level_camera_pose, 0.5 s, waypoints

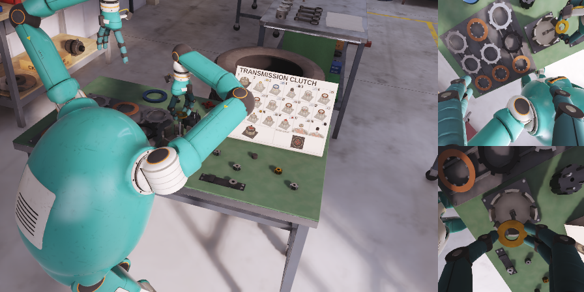R -81 773 1311, 0 100 1, 62 0 79, 40, tips 0 -29 145, 12 29 146, -12 28 146. L -324 562 1339, 0 100 0, 70 0 -72, 126, tips 0 75 145, 12 -74 147, -12 -74 147. Base. Camera 945, 5 57 82, 100 -8 0
R480693578500600501562500579040t500500500i500500500m500500500 L419641585500600500570500428126t500500500i500500500m500500500 B500500500

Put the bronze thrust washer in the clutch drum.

R480693578500600501562500579025t500512497i500489498m500491498 B502518490
